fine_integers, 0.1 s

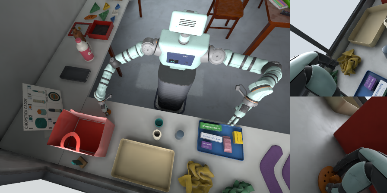R 508 -528 17, 0 0 -100, 95 31 0, 26, tips 13 20 104, 18 59 105, 3 59 105. L 465 341 394, 0 0 -100, -96 29 0, 81, tips 13 10 103, 18 -89 104, 3 -90 105. Base. Camera 789 -21 1183, -39 -17 -91, -24 97 -7
50843,-52823,1713,-18436,-25415,14,2604,1253,2006,10425,1770,5877,10532,348,5864,10522,46480,34102,39428,-18645,25223,30,8060,1272,1030,10332,1781,-8901,10427,347,-8950,10526,0,0,0

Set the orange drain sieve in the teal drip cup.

50812,-52841,1743,-18455,-25406,25,2184,1353,2506,10425,1770,5577,10532,348,5564,10522,46480,34122,39415,-18646,25225,33,8060,1272,1030,10332,1781,-8900,10427,347,-8950,10526,-6,13,0
